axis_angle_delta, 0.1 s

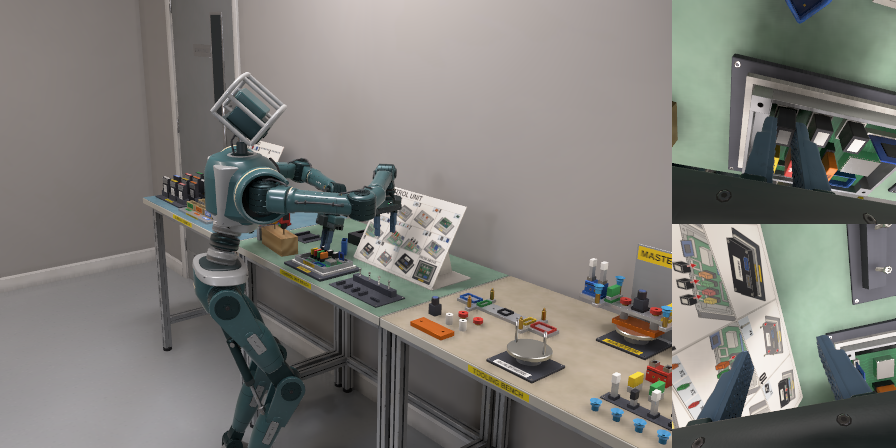R 498 -141 153, 0 0 -100, -95 -31 0, 60. L 334 42 57, -24 -9 -97, 31 -95 1, 15. Base. Camera -421 -2356 880, 30 91 -28, 95 -32 0

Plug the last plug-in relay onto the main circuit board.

left position: 0.0 0.0 -0.6; gripper: 0.8
base: 0.0 0.0 0.0
